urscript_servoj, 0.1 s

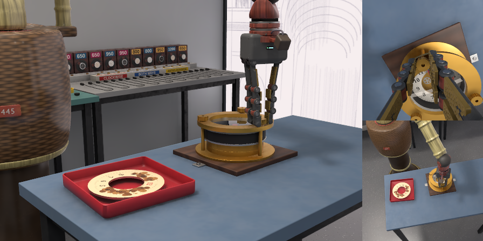R joints -45 46 27 62 0 44 -129, 531 508 111, 0 0 -100, -10 -99 0, 22. Torso joints 404. Camera 1341 -67 334, -88 41 -23, 43 91 -1
servoj([-0.7911, 0.8090, 0.4764, 1.0892, 0.0018, 0.7623, -2.2490])
rq_move(213)
set_torso([0.404])

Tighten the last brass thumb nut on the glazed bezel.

servoj([-0.7895, 0.8084, 0.4763, 1.0901, 0.0044, 0.7630, -1.7124])
rq_move(232)
